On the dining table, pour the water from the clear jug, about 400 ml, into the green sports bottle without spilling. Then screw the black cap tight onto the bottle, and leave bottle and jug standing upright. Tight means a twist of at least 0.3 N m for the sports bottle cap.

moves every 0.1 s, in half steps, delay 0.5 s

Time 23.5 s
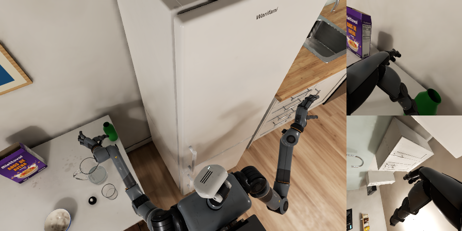C558 R679766421593503537475432568096t517487622i529606623m506607625r482607621e625822311 L369817422508557581599506486096t517536608i532370607m506369607r480369604e445823314

R500510500497500503500 L504506501498502499500
hold
hold
hold
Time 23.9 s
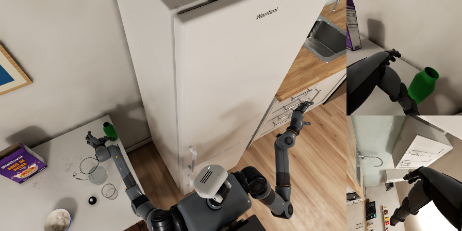C558 R678780422592520534485438577096t517487622i529606623m506607625r482607621e627819306 L375826424519564575597500475096t517536608i532370607m506369607r480369604e444823314

hold
L498500501
hold
L498500499
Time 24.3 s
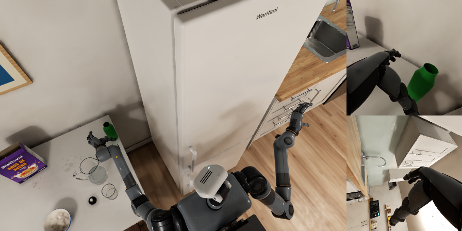C558 R678781422592521534486438578096t517487622i529606623m506607625r482607621e627819306 L375827424520564574597500474096t517536608i532370607m506369607r480369604e444823314

hold
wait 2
Lt499500500i500502502
Lt499495504i499508507m500505504r500502502
Lt499487510i498514512m500511510r501507506
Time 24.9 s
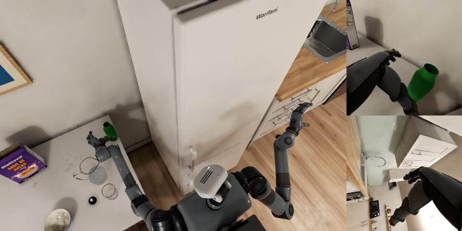C558 R678781422592521534486438578096t517487622i529606623m506607625r482607621e627819306 L375827424520564574597500474096t517536608i532370607m506369607r480369604e444823314

Lt500482512i498519513m500520515r502517513
Lt500482510i498517510m500515511r502519513
Lm500511506
Lm500507503r501509505
hold
Lt500498500i500501500m500504501r500504501
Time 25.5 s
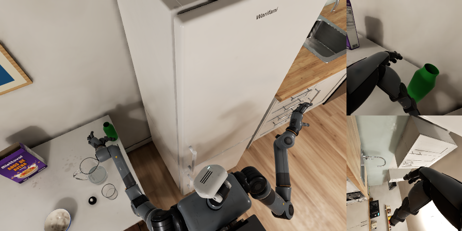C558 R678781422592521534486438578096t517487622i529606623m506607625r482607621e627819306 L375827424520564574597500474096t517524617i530383618m506380617r480377611e444823314

L503504505t500498500r500505500
L504510514500498500500t500497501i500503501m500504500
L508518525
L510526532498498501500
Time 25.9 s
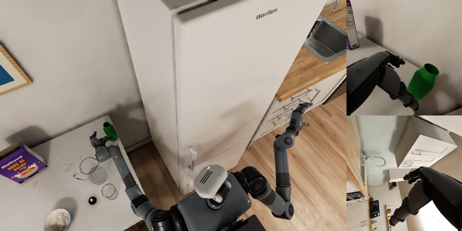C558 R678781422592521534486438578096t517487622i529606623m506607625r482607621e627819306 L375827424520564574597500474096t517513622i529394623m506392624r482392621e444823314

L509528534498496501500
L511526536500496500500
L511528534500496500500
L511528534
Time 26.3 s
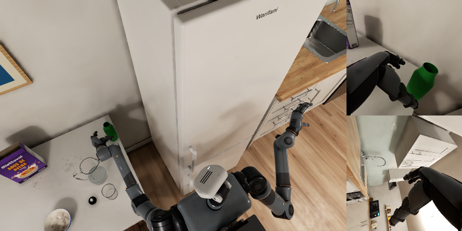C558 R678781422592521534486438578096t517487622i529606623m506607625r482607621e627819306 L376829427519564574597500475096t517510623i529396624m506396624r482397621e445822316

L510524530498496499500
L506516522e497488512
L503508513
hold
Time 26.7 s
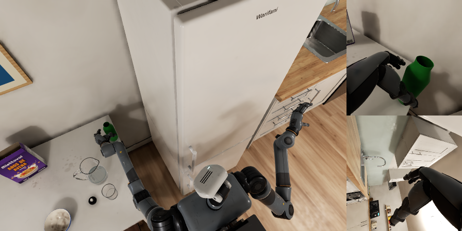C558 R678781422592521534486438578096t517487622i529606623m506607625r482607621e627819306 L378835435517565574597500477096t517510623i529397625m506397624r482397621e447820321

hold
hold
Lt500497500i500501500m500502500r500502500
Lt500491500i499507500m500507500r501507500
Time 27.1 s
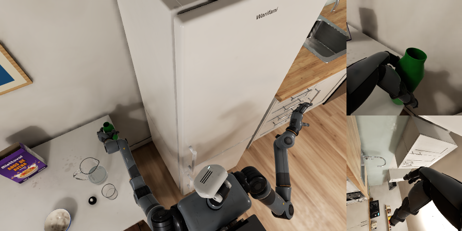C558 R678781422592521534486438578096t517487622i529606623m506607625r482607621e627819306 L379839440516566574598500479096t517509623i529397625m506397624r482397621e447817325

Lt500486500i499512500m500512500r501512500
L499502502t500487500i499511500m500513500r501512500
Lt500487500i499511500m500512500r501512500
L500500500t500487500i499512500m500512500r501512500
Lt500499500i499511500m500504500r501512500
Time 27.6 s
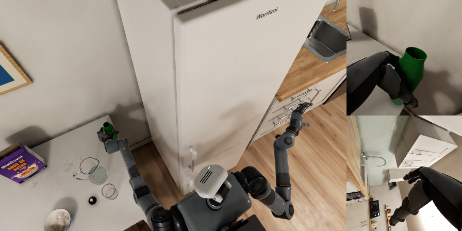C558 R678781422592521534486438578096t517487622i529606623m506607625r482607621e627819306 L379839440516566574598500479089t517505623i528400625m506399624r483400621e447817325

Lt500497500i500499500m500501500r500502500
Lt501483500i500503500m500502500
Lt502469496i499509499m500505499r500497500
Lt502467495i499515499m500509499r500504500
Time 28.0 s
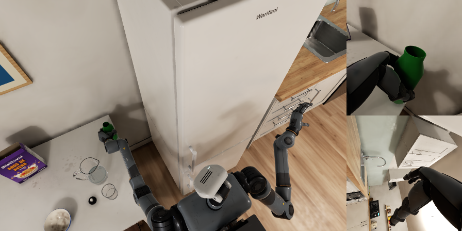C558 R678781422592521534486438578096t517487622i529606623m506607625r482607621e627819306 L379840440516566574598500479061t517492623i527415625m506413625r484416621e447817325

Li499517499m500511499
L498500501t502470494i499519498m500513498
hold
hold
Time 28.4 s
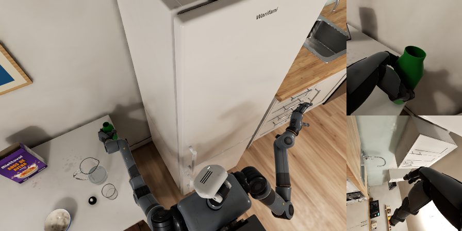C558 R678781422592521534486438578096t517487622i529606623m506607625r482607621e627819306 L379840440516566574598500479060t517490624i527415625m506412625r484417621e447817325

hold
hold
hold
hold
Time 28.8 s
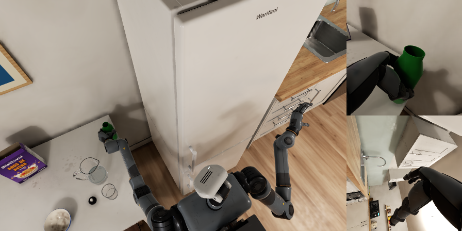C558 R678781422592521534486438578096t517487622i529606623m506607625r482607621e627819306 L379840440516566574598500479059t517490623i527415625m506413624r484418621e447817325

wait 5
R496514499495500503500 L499488502
R494532498490502507500e508486486 L499472502
R490552497484502514500 L498450499
R487570494479502517500 L501436496
R480584490476502520500 L508426486500504500500
R476592489471502523500e510478480 L515424469500510500500
R471594486469502522500e515474483 L528444444502518501500
R468594481467502522500 L541468422502524501500
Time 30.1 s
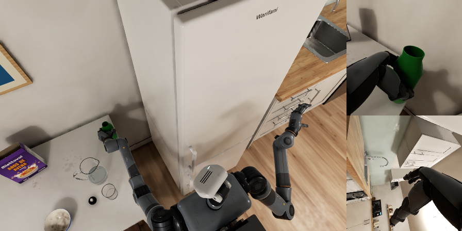C558 R677786421591527532489442581096t517487622i529606623m506607625r482607621e628816304 L379836440516566574598500479059t516490623i527415625m506413624r484418621e446816325

R463592477467502520500 L548488410500528500500t504469494i499517498e496548418
R460588472467502520500 L551494408500530500500
R457586467467502520500 L551500406500532500500
R454586464466504517500 L549498406500532500500
